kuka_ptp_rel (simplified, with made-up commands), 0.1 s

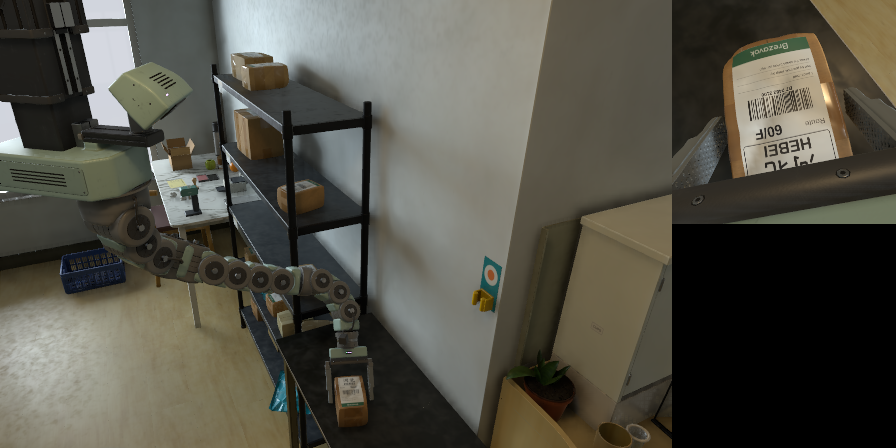R joints -74 18 20 3 -15 -29 108, 632 185 52, 22 -58 -79, -93 -36 0, 110. Torso joints 383. Base. Camera 890 -846 1145, -25 86 -44, 96 28 -1

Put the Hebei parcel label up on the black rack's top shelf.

PTP_REL {A1 1.79, A2 0.00, A3 -0.94, A4 -0.08, A5 -1.07, A6 0.29, A7 0.35}
GRIP(104.0)
